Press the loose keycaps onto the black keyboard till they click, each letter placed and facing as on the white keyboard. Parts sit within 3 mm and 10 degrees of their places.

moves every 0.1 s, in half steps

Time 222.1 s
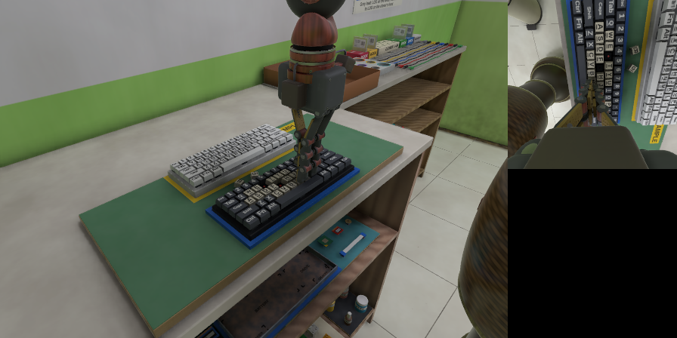C533 R518575364501600500433500575000e568416347

hold
R504524501500500503516
R504512501
R503490500500502503500
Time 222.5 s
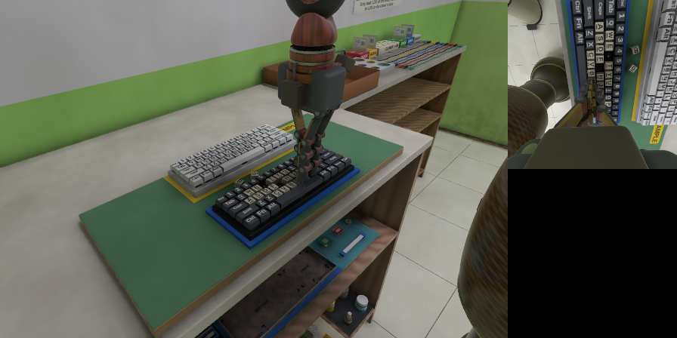C533 R518575364501600500433500575000e568416347

R497466500499508502500
R485458503500528503500
R469468504502550501500
R445486508500568500500
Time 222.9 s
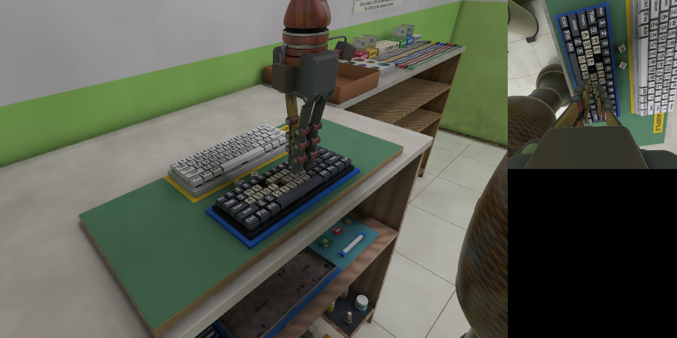C533 R514570365500600500450500587016e571414346

R425494512500580500500
R418498514500584500500
R419498516499584502500
R433500514500578503500
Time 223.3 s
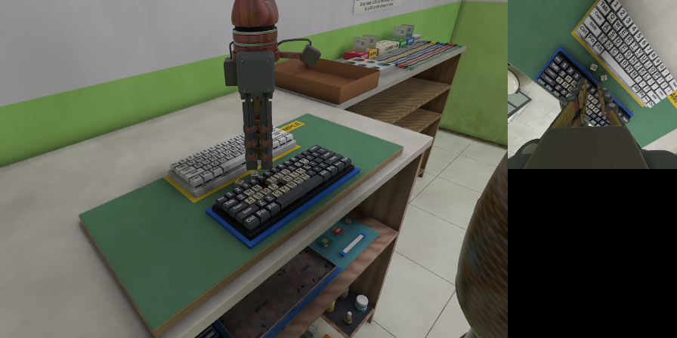C533 R498569368501600500502500600022e561419348

R449508511502568501500
R468522505502548501500
R486536502499526502500
R497532500
